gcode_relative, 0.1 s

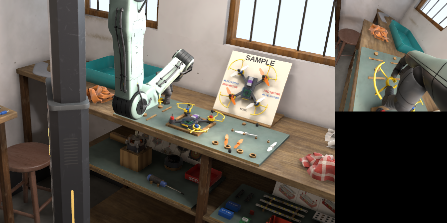R 305 352 107, -1 3 -100, -15 99 3, 14, tips 23 33 129, 24 78 131, 8 54 76, -13 51 68. Base. Camera -202 -1378 838, 27 88 -40, 96 -27 6

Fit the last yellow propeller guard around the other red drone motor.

G91 G1 X8.8 Y-11.1 Z0.2 A0.0 B0.1 C-7.3 S0.0
